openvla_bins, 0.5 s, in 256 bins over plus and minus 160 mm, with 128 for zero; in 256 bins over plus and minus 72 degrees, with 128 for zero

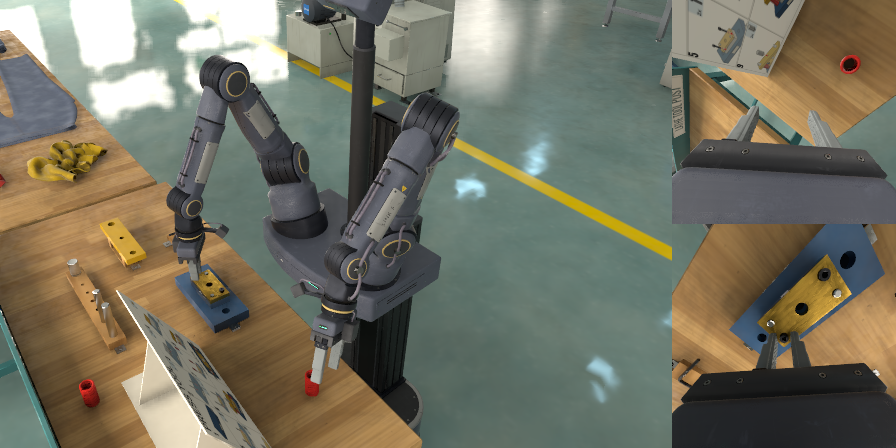R -372 129 1553, -2 81 58, -1 58 -81, 18. L -20 288 1158, -18 96 21, 40 -12 91, 70. Base. Camera 1087, 2 -81 -58

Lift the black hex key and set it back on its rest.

128 126 127 130 44 68 42 128 128 128 128 128 128 162 128 128 128
